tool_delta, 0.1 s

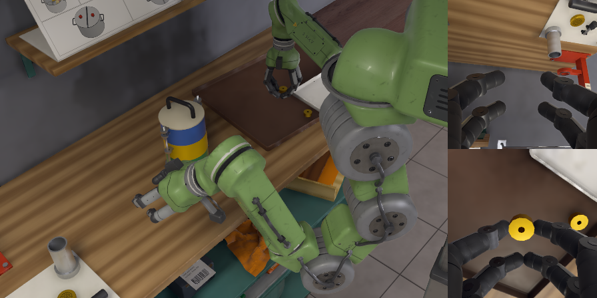R 115 920 1266, -3 100 -7, 94 0 -33, 20, tips 19 -18 146, 18 18 146, -18 8 143, -18 -6 142. L -175 720 677, -63 66 41, -54 0 -84, 35, tips 18 26 147, 18 -26 146, -18 -26 146, -18 26 146. Base. Camera 997, -4 67 74, 100 6 0

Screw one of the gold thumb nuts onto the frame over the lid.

R461480471499500491485t500508497i500489496m500498499r500501500 L500500500500500500501t500501500i500500501m500500501r500500501 B500500500
